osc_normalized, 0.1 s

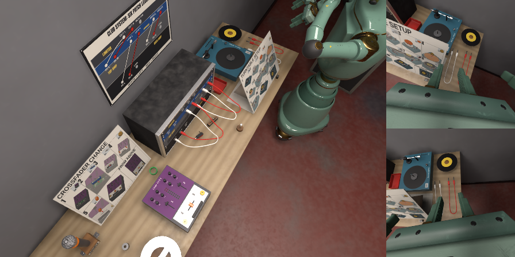R 422 -78 335, 62 -5 -78, -11 -99 -2, 36. L 420 89 339, 63 -5 -78, -9 -100 -1, 36. Base. Camera 669 1386 1298, 12 -44 -89, -97 -26 0

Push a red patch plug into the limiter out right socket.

[0.050, -0.008, -0.115, -0.010, -0.019, -0.023, 0.35, 0.079, -0.070, -0.008, 0.001, -0.009, -0.014, 0.34, 0.000, 0.002, 0.000]
